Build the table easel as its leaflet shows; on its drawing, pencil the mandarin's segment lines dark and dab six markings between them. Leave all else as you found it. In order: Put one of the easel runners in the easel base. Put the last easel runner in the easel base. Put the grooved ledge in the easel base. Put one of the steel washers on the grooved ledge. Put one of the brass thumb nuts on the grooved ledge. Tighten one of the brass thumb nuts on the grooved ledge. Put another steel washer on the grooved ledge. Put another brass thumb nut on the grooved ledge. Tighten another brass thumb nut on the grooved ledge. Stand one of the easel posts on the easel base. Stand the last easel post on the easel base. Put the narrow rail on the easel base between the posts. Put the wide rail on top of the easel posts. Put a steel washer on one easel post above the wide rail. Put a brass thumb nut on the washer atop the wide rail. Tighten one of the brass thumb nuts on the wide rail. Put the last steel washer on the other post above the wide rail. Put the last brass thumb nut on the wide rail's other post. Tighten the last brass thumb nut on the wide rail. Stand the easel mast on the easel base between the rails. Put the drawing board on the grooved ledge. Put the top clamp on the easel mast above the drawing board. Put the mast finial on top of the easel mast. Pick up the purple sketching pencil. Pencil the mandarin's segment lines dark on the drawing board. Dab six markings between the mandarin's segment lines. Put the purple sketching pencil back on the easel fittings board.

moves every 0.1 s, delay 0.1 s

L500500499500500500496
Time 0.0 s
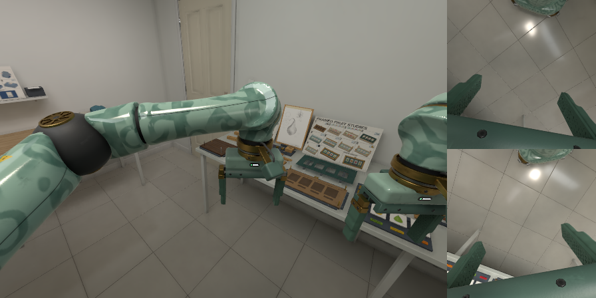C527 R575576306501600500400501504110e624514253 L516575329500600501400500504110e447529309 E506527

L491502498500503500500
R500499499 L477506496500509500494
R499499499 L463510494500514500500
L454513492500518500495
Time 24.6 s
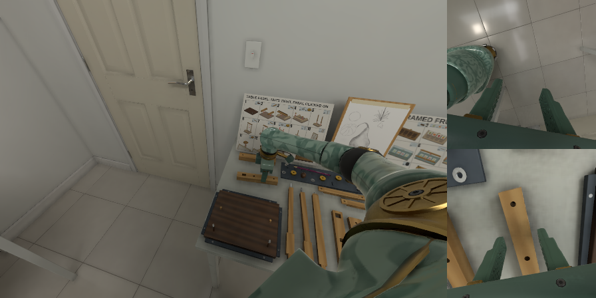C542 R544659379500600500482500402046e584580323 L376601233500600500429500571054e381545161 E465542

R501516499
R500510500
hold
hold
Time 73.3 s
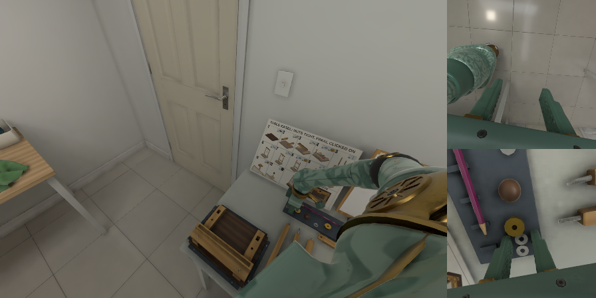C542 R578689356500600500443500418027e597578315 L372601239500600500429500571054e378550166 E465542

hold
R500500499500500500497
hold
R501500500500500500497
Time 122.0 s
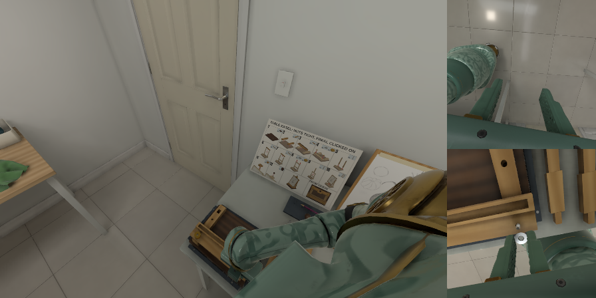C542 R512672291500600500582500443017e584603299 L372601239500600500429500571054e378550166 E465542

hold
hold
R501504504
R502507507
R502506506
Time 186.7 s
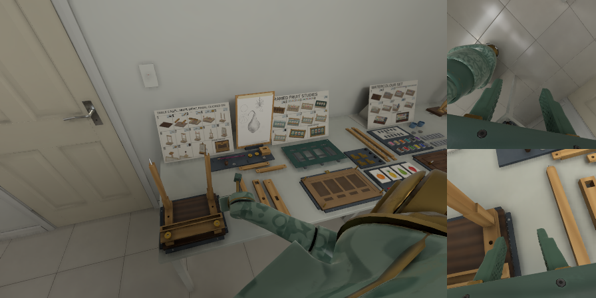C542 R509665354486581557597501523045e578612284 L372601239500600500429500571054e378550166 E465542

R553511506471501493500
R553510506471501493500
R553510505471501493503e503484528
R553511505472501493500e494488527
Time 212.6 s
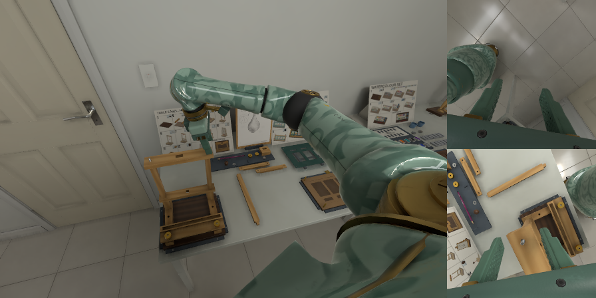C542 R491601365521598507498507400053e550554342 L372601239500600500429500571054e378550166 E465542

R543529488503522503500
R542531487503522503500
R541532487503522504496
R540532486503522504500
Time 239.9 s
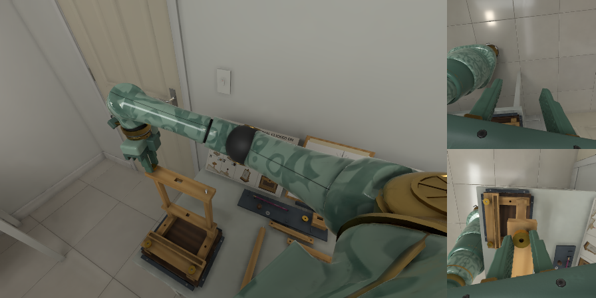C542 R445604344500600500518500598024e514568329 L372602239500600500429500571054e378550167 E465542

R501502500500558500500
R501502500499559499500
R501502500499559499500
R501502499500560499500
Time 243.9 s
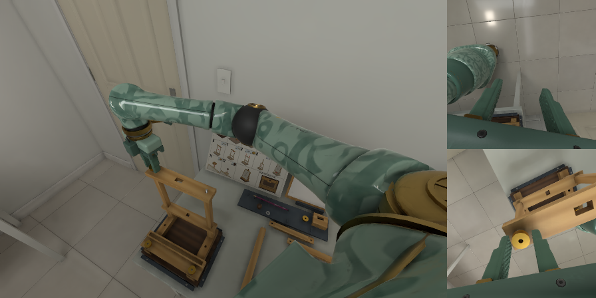C542 R446604344500600499585499448031e517559334 L372602239500600500429500571054e379550166 E465542

R500500500501443500500
R500500500500444501500
R500499500500444501500
R501500500500444501500
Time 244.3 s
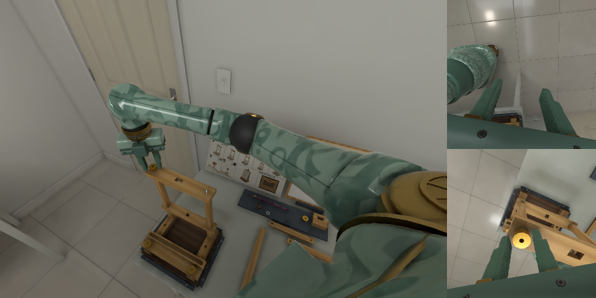C542 R446604344500600499596500528031e516563332 L372602239500600500429500571054e379550166 E465542

R500500500500444501500
R500500500500444500500
R500499500501443501500e496512493
R501500499500447501500
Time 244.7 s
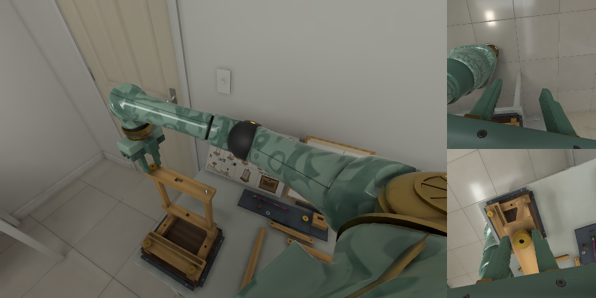C542 R445604344500600500545500590031e515566330 L372602239500600500429500571054e379550166 E465542

R501500499500467500500
R501500500501488500469
hold
R500499500500500500500
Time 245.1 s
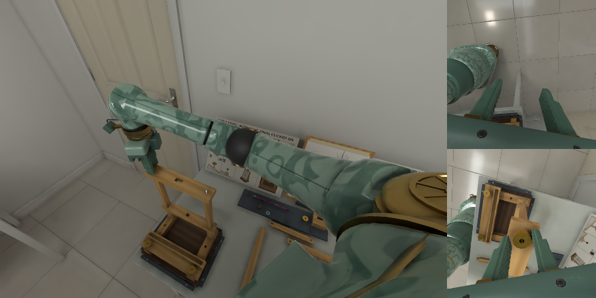C542 R445605344500600500495500600024e514570328 L372602239500600500429500571054e379550166 E465542

hold
hold
hold
hold
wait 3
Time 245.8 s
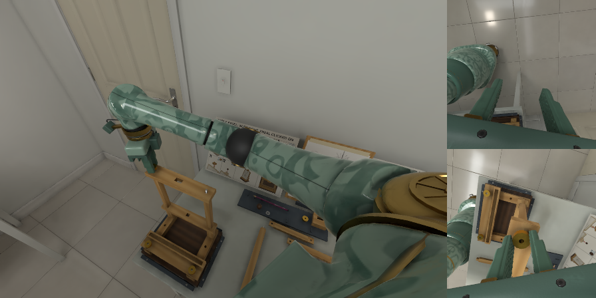C542 R445605344500600500495500600023e514570328 L372602239500600500429500571054e379550166 E465542

R501499499500523500500
R501499499500546500500
R501499500500556500500
R500499500500556499500
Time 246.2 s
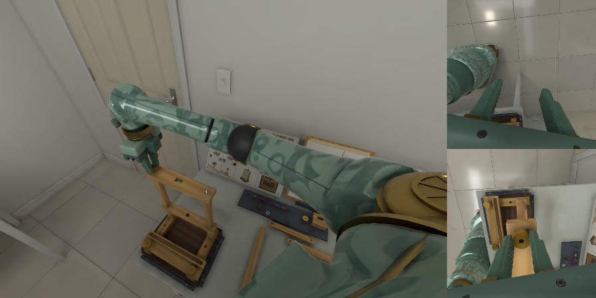C542 R445605344500600500537500593023e515568329 L372602239500600500429500571054e379550166 E465542

R500499500500556499500
R501499499500556499500
R501499499500556500500e502493504
R501499499500556499500
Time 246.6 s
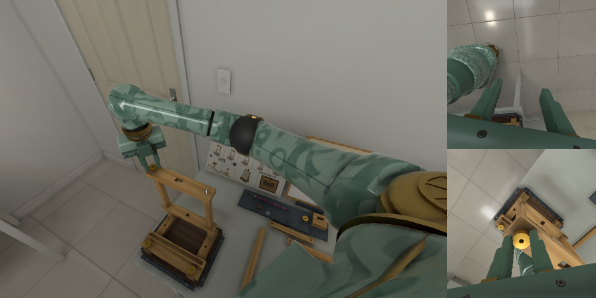C542 R446605344500600500593500536023e516563332 L372602239500600500429500571054e379550166 E465542

R500499500500556499500
R501499500500557499500
R501499500500557499500
R501499499500556499500
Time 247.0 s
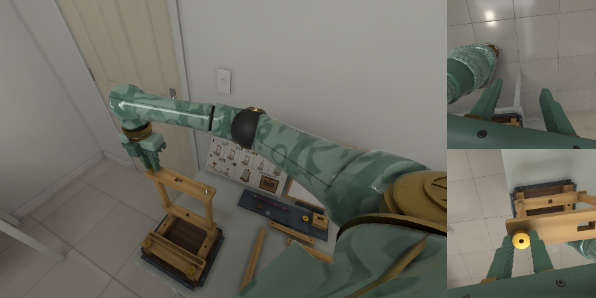C542 R445605344500600500589500455023e517560333 L372602239500600500429500571054e379550166 E465542

R501499499499556499500
R501499499499556499500
R500499499499556499500
R500499499499556499500
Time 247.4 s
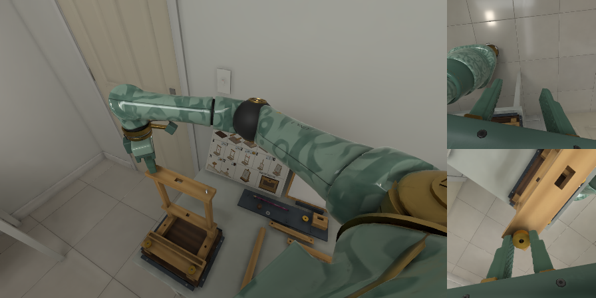C542 R445605344500600500528500404023e518555335 L372602239500600500429500571054e379550166 E465542

R501499499499557499500
R501499499499557499500
R500499499499556500500
R500499499499556500500e501493501
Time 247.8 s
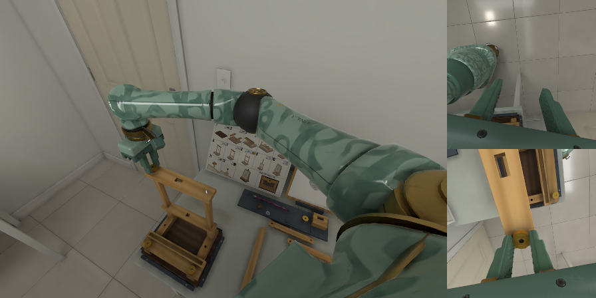C542 R445605344500600500448500415023e518550336 L372602239500600500429500571054e379550166 E465542

R500499499499556500500
R500499499499556500500
R501499499500556499500
R501499499500552499500
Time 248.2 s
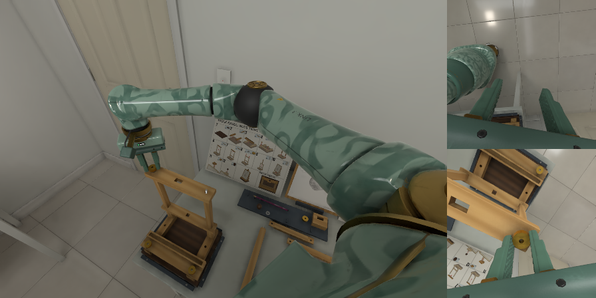C542 R445605344499600500402499480023e518547336 L372602239500600500429500571054e378550166 E465542

R501499499500533500500
R501499500500513500510
R501499500500502500508
hold
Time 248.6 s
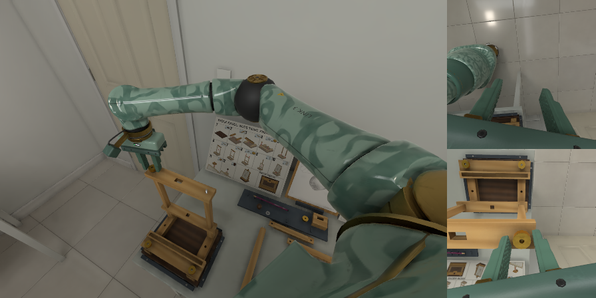C542 R445605344499600500402499521033e518543336 L372602239500600500429500571054e378550166 E465542

hold
R500499500500496500500
R500499500500477500500
R500500500500456500500
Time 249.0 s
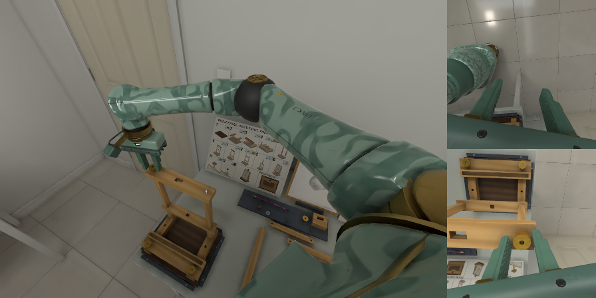C542 R445605344499600500401499514031e518543336 L372602239500600500429500571054e379550166 E465542

R501500499500446500500
R501500500500444500500
R501500500500444501500
R500500500500444501500
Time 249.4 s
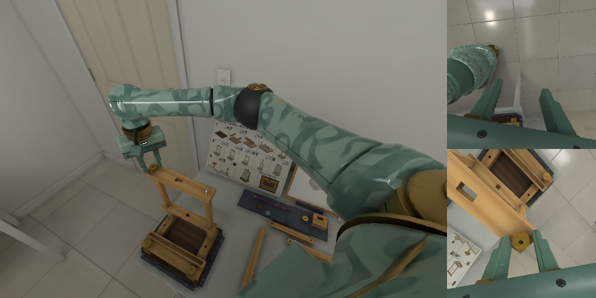C542 R445605344500600499420499441031e518548336 L372602239500600500429500571054e379550166 E465542

R501500500500444500500
R500500500500443500500
R500499500500443501500
R501500500500444501500
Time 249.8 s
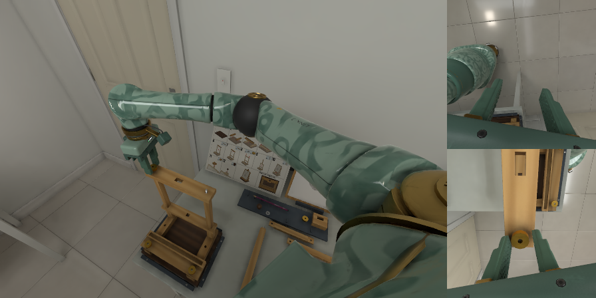C542 R445605344500600499490499401031e518552335 L372602239500600500429500571054e379550166 E465542

R501500500501444501500
R501500499501444501500
R500499500500444500500
R500500500500444500500
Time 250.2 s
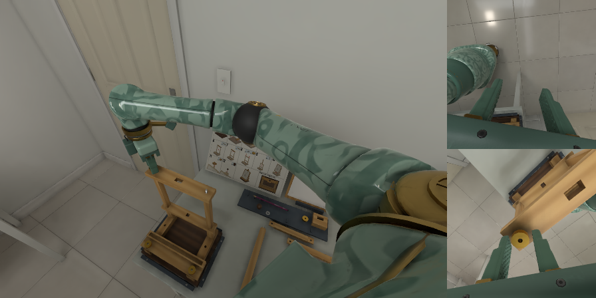C542 R446605344500600499566499425031e518557334 L372602239500600500429500571054e378550166 E465542

R500500500500444501500
R501500500500443501500
R501499500501443501500
R500500500501444501500
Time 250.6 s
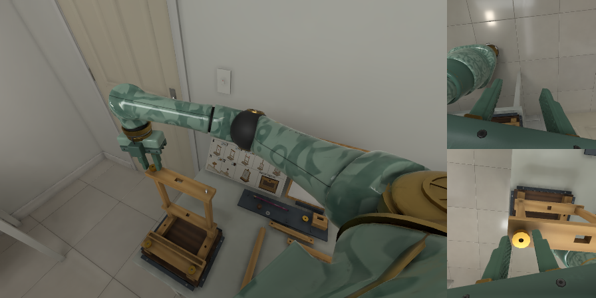C542 R446605344500600499600500499031e517561333 L372602239500600500429500571054e378550166 E465542

R500500500500444500500e496512494
R500500500500444500500
R500500500500444501500
R501500500500444501500
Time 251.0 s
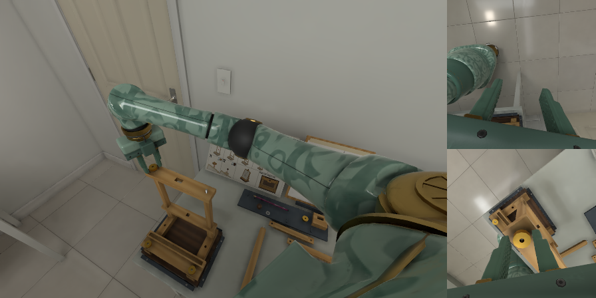C542 R445605344500600500569500572031e515565331 L372602239500600500429500571054e379550166 E465542

R501499500500443501500
R500499499500447500500
R500500499501467500500
R500500500500488500469
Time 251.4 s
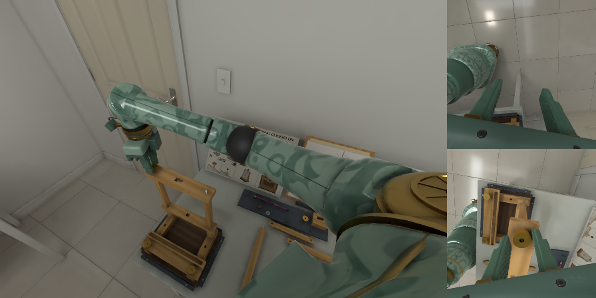C542 R445604343500600500499500600031e514569329 L372602239500600500429500571054e378550166 E465542

R501500501500498500500
hold
hold
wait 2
R500499500500523500500
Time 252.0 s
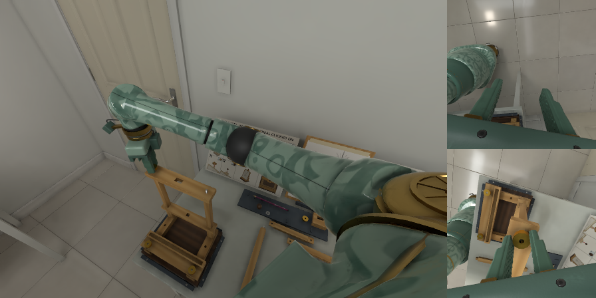C542 R445605344500600500494500600024e514569329 L372602239500600500429500571054e379550166 E465542

R500499499500546500500e502495503
R501499499500556500500
R501499499500556499500
R501499499500557499500
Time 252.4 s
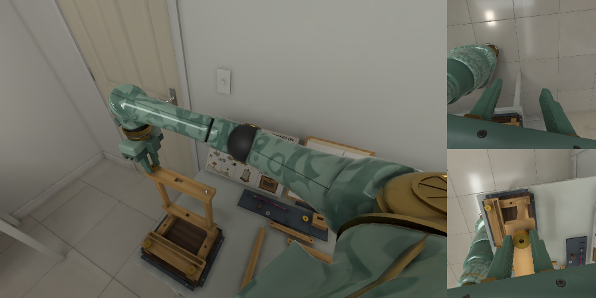C542 R445605344500600500545500589024e515567330 L372602239500600500429500571054e379550166 E465542

R500499500500557499500
R500499500500556499500
R501499499500556499500
R501499499500556499500
